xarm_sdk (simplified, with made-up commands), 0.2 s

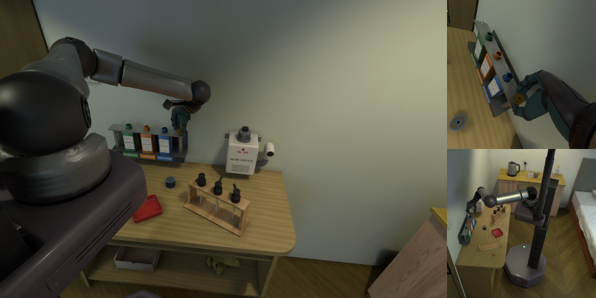R 599 100 203, 4 5 -100, 57 82 7, 34, tips 15 22 124, 24 72 126, 7 72 126, -10 41 66, -22 39 60. Base. Camera -127 -327 676, 79 25 -55, 35 -93 8
arm.set_servo_cartesian([598.7, 100.0, 203.4, 176.1, 0.0, 145.4])
arm.set_gripper_position(305)
arm.move_thumb(14.8, 22.2, 124.4)
arm.move_index(23.8, 71.6, 125.5)
arm.move_middle(6.6, 71.7, 125.5)
arm.move_ring(-10.0, 40.6, 65.8)
arm.move_little(-21.6, 38.9, 59.6)
base.move(0.0, 0.0, 0.0)

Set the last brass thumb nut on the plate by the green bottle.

arm.set_servo_cartesian([599.4, 100.5, 202.7, 176.2, 0.1, 147.0])
arm.set_gripper_position(304)
arm.move_thumb(15.0, 22.2, 124.5)
arm.move_index(23.4, 71.7, 125.1)
arm.move_middle(6.5, 71.6, 125.6)
arm.move_ring(-10.1, 40.7, 65.9)
arm.move_little(-21.3, 38.9, 59.7)
base.move(0.0, -0.1, 0.0)
